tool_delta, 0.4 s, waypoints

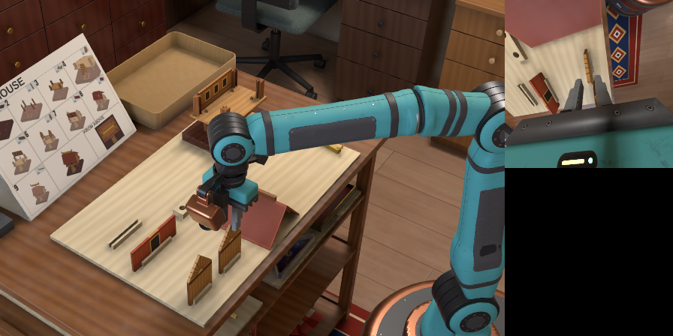R -23 1110 1137, 0 100 0, 83 0 -56, 22. Base. Camera 2116, 1 64 76, 100 -2 0

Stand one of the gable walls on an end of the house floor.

R500500533 B500500500
